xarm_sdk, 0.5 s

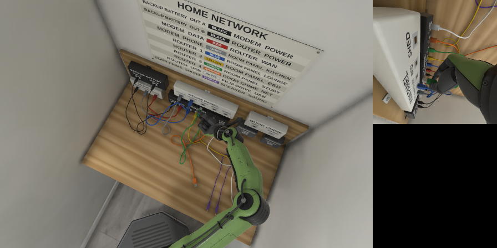R 595 -452 999, 90 44 -6, -10 5 -99, 1, tips 15 35 124, 17 58 125, 7 45 63, -10 43 55. Base. Camera 235 -288 2063, 30 -8 -95, -29 -96 -1
arm.set_servo_cartesian([595.3, -451.6, 999.3, -93.7, 5.1, -64.4])
arm.set_gripper_position(7)
arm.move_thumb(15.4, 35.5, 124.1)
arm.move_index(17.2, 57.7, 125.2)
arm.move_middle(6.7, 44.8, 63.1)
arm.move_ring(-10.0, 43.0, 55.3)
base.move(0.0, 0.0, 0.0)

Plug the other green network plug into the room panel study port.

arm.set_servo_cartesian([600.5, -454.0, 998.0, -94.0, 4.8, -66.9])
arm.set_gripper_position(0)
arm.move_thumb(17.1, 48.4, 120.0)
arm.move_index(17.8, 44.8, 120.0)
arm.move_middle(6.7, 44.8, 62.1)
arm.move_ring(-10.0, 42.3, 55.9)
